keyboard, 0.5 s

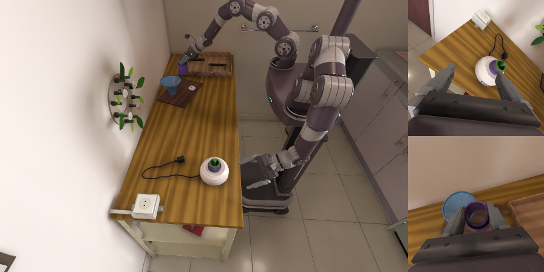R -158 670 1280, -75 65 14, 17 -1 98, 51. L 166 752 445, -81 59 -3, -28 -34 90, 94. Base. Camera 897, -1 75 66, 100 1 0

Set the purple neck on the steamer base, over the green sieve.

R> d33 s119 q15 x10
